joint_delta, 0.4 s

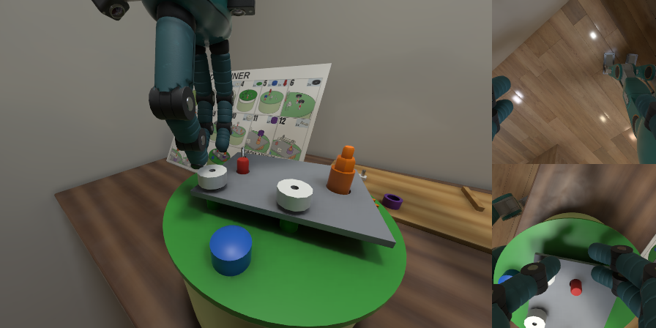R joints 95 40 -63 112 95 -98 113, 361 -21 167, 0 1 -100, 94 -34 0, 26, tips 0 -21 145, 12 21 146, -12 23 146. L joints 90 128 -55 127 -56 101 -63, 234 419 302, 1 0 -100, -1 -100 0, 112, tips 0 65 146, 12 -64 147, -12 -64 147. Torso joints 478. Base. Head -14 24. Camera 198 -22 216, 89 -22 -41, -24 -97 0

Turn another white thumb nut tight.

R486495519551502482007501t500499501i500500500m500498501 L500501500500500500500500t500501500i500500500m500500500 B500500500
